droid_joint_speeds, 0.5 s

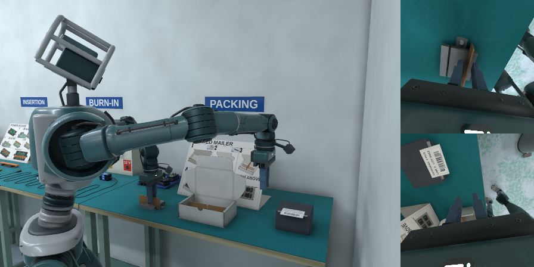R joints 103 25 -110 54 -72 85 -105, 612 -230 190, 0 0 -100, -75 -66 0, 24. L joints 86 52 -110 132 -108 73 34, 313 175 43, 1 -2 -100, -75 -67 1, 19. Torso joints 434. Base. Camera 67 -1016 493, 37 92 -14, 93 -37 -1

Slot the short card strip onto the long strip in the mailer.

[0.00, 0.00, 0.00, 0.00, 0.00, 0.00, 0.00, 0.78, 0.00, 0.00, 0.00, 0.00, 0.00, 0.00, 0.00, 0.91, 0.000, 0.000, 0.000, 0.000]
